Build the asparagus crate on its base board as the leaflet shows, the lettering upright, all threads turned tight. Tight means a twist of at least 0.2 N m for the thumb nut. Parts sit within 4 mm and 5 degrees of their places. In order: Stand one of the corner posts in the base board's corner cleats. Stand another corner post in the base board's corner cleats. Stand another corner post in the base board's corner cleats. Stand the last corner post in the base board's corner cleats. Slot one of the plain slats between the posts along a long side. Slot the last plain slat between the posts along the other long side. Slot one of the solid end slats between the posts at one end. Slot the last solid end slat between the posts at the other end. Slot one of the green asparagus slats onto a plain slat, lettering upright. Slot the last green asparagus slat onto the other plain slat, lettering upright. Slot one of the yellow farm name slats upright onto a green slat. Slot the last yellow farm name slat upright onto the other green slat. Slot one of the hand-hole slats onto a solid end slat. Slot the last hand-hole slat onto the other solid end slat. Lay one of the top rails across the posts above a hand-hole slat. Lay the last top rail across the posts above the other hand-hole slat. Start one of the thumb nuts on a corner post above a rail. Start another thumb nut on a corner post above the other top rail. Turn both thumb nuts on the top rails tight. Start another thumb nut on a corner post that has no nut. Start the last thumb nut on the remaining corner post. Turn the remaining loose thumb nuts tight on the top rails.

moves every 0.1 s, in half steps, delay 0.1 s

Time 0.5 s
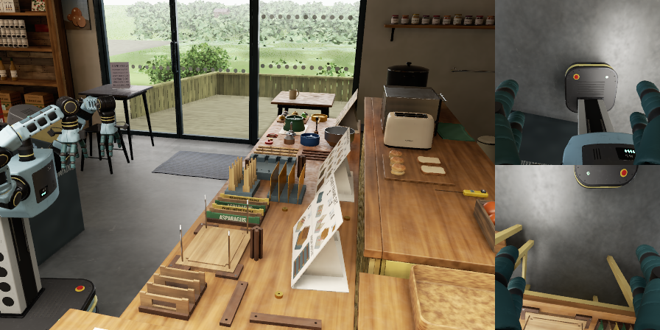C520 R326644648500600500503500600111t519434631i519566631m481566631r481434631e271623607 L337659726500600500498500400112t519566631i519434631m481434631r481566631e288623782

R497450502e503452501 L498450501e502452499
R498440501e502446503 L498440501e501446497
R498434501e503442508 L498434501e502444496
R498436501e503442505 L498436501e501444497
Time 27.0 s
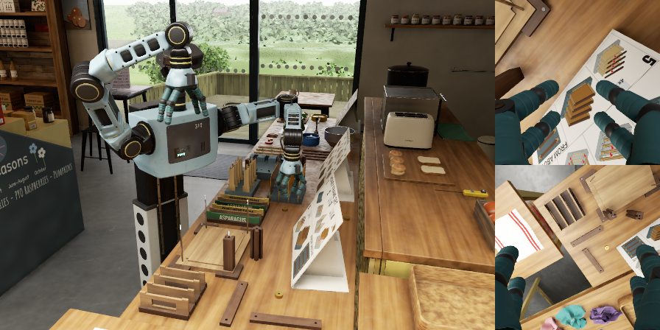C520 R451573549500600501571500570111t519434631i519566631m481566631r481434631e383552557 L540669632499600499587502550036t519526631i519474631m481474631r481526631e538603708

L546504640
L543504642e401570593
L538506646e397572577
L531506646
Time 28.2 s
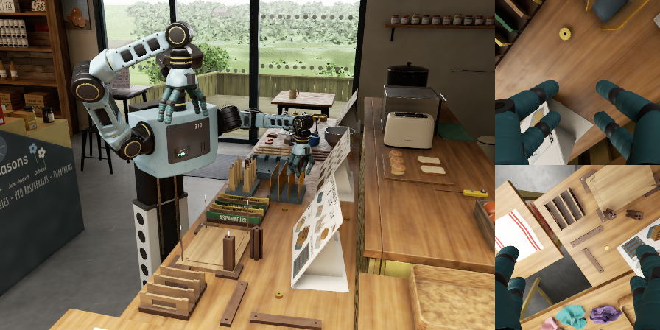C520 R451573549500600500571500570111t519434631i519566631m481566631r481434631e383552557 L556672690500600499587501550036t519526631i519474631m481474631r481526631e498627740

hold
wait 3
L497498499
L496498498
hold
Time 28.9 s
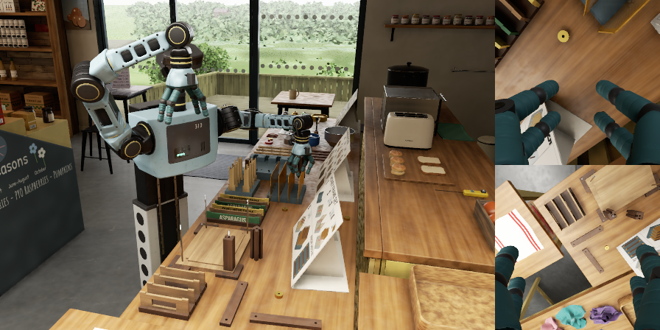C520 R451573549500600500571500570111t519434631i519566631m481566631r481434631e383552557 L556671691500600500587500550036t519526631i519474631m481474631r481526631e498626740

hold
hold
B500500501
B500504510
B500512527
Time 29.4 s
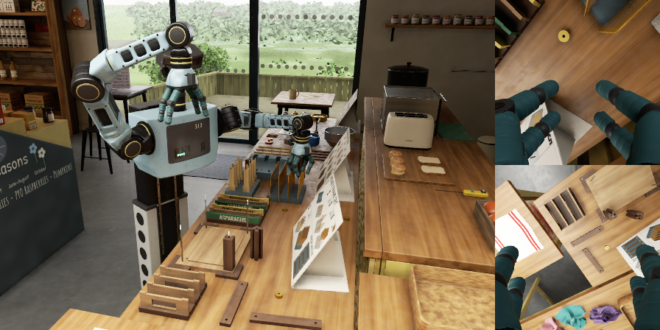C520 R452573549500600500571500571111t519434631i519566631m481566631r481434631e383552557 L556671691500600500586500550036t519526631i519474631m481474631r481526631e498626740

B500519544
B500524556
B500526562
B499526560
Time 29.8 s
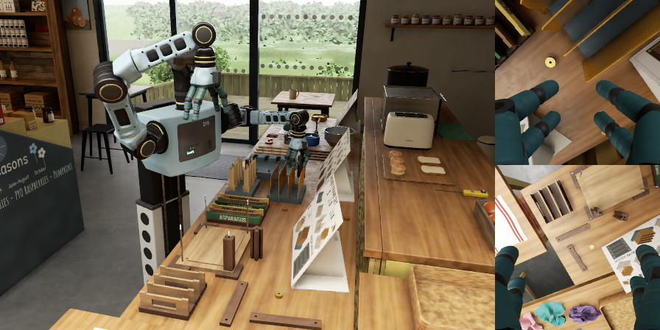C520 R471574559500600501560500580111t519434631i519566631m481566631r481434631e399552558 L554671714500600500579500562036t519526631i519474631m481474631r481526631e492626753

B499522550
B500515535
B500506516
hold
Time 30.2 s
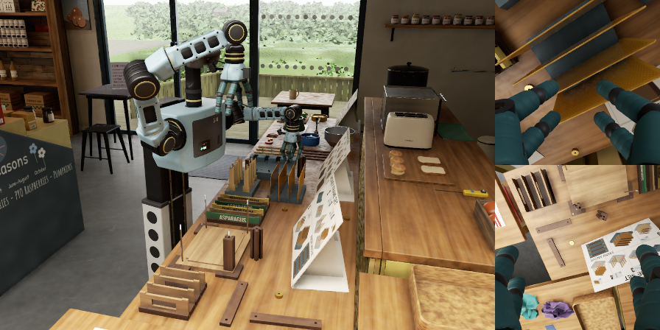C520 R488573574500600500549500587111t519434631i519566631m481566631r481434631e418552562 L550672738500600499570500572036t519526631i519474631m481474631r481526631e481626769

hold
hold
hold
hold
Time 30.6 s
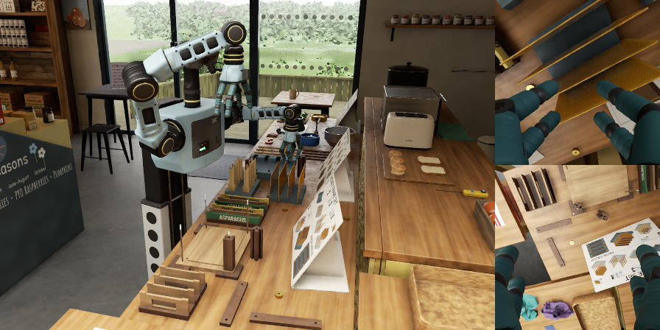C520 R487574572500600501550500587111t519434631i519566631m481566631r481434631e419552562 L550671737500600500570500571036t519526631i519474631m481474631r481526631e481626769

hold
hold
hold
hold
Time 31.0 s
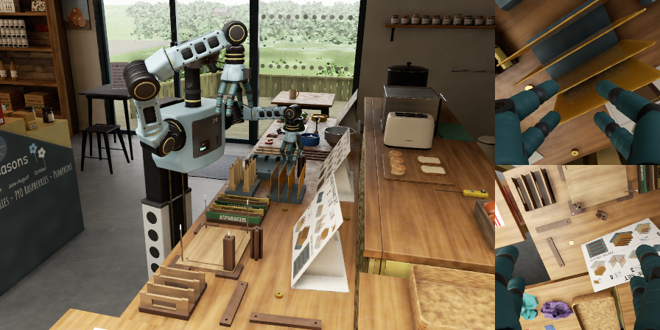C520 R487573573500600500550500587111t519434631i519566631m481566631r481434631e419552562 L550671737500600500570500571036t519526631i519474631m481474631r481526631e481626769

hold
hold
R501518504500490500500t500511500i500490500m500490500r500510500e503510486 L503502515500508500500
R504540509500476500500t500512500i500488500m500488500r500512500e508524468 L508504533500520500500
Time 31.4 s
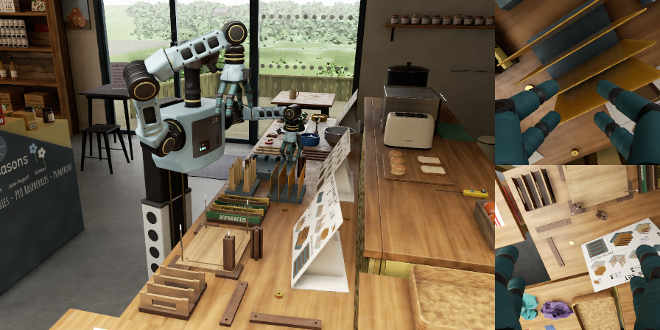C520 R487574573500600500549500587111t519434631i519566631m481566631r481434631e419552562 L550671737500600500570500571036t519526631i519474631m481474631r481526631e481626769

R510574518500456500500t500511500i500489500m500489500r500511500e515542447 L517508561500536500500
R516602523500440500500t500510499i500490499m500490499r500510499e517548443 L527512586500550500500
R520622530502430499500t500511500i500489500m500489500r500511500 L533516606502560499500
R521632534502422499500t500511500i500489500m500489500r500511500 L536518618502566499500
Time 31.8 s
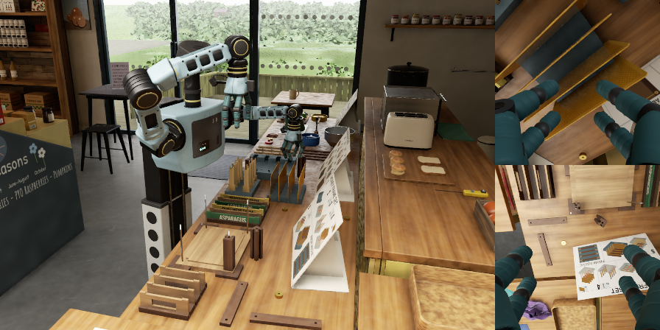C520 R490586575499600500526501596085t519450631i519552631m481552631r481448631e421557555 L553673747499600499583501555036t519526631i519474631m481474631r481526631e481626769

R522636536502420499500t500512500i500488500m500488500r500512500 L536518625502570499500e516488502
R520640537502418499500t500512500i500489500m500489500r500511500 L538516627501572497500e524490500
R522640536502418499500t500512500i500489500m500489500r500511500 L539518628502572496500e533490499
R522642536502418499500t500512500i500489500m500489500r500512500 L539518628502572496500e540482499
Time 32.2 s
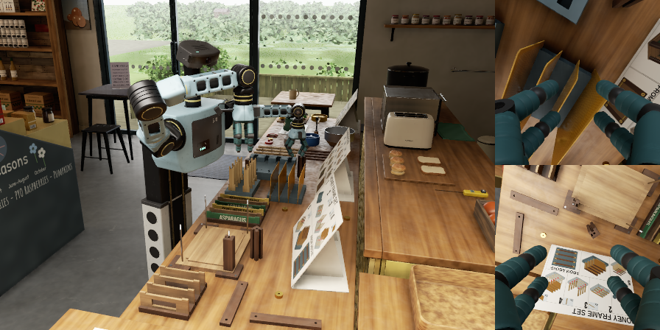C520 R494608581500600500482500598058t519464631i519539631m481539631r481461631e425564549 L560676767499600498598501519036t519526631i519474631m481474631r481526631e483624770

R522640536502418499500t500505500i500489500m500489500r500511500 L538520627503572498500e553484496
R521642534502416499500t500504500i500495500m500495500r500505500 L536522625503572498500
R521642534502416499500t500502500i500495500m500495500r500505500 L536526618503568498500
R521642534502416499500t500506498i500493498m500493498r500507498e567542496 L532526608503562498500
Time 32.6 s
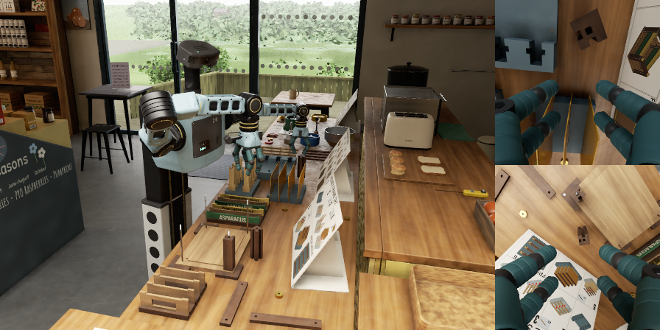C520 R498632587499600500440500580040t519472631i519529632m481529632r481471632e434570545 L567680788499600498598501479036t519526631i519474631m481474631r481526631e492621769

R522642536502418499500t500501500i500498500m500498500r500502500 L526526584505548497500
R522640533501420497500i500499500m500499500 L517522561505534497500
R520642533501424497500 L509514535
R519642531501428497500 L502506518
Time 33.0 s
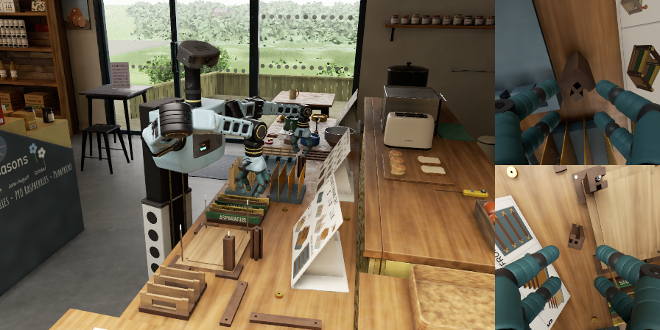C520 R503655593499600500411499545035t519474631i519526631m481526631r481474631e445577545 L571685801499600499589500454036t519526631i519474631m481474631r481526631e504618766

R515640526502436499500
R513632523501446497500e567558520
R510608515501462497500e551546518
R506582508501476497500
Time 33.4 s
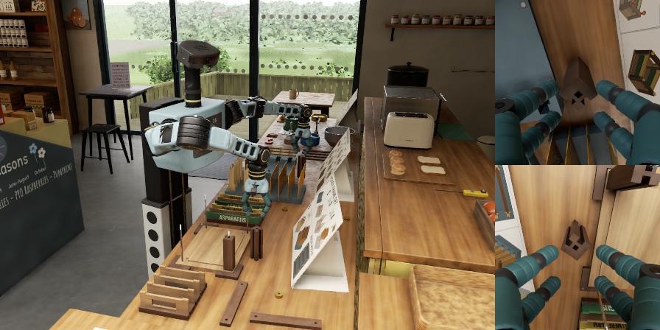C520 R506677598499600500401499511036t519474631i519526631m481526631r481474631e457587547 L572686802500600500588500453036t519526631i519474631m481474631r481526631e506617765

R501548502
hold
hold
R496502498
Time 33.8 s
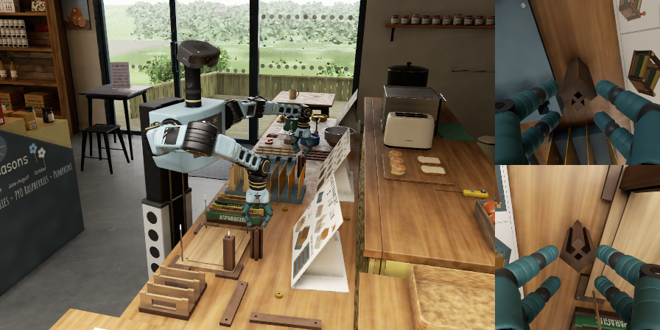C520 R506685598500600500400500504036t519474631i519526631m481526631r481474631e462592549 L572686802500600500588500453036t519526631i519474631m481474631r481526631e506617765

hold
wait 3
R496498498 L495496496
hold
hold
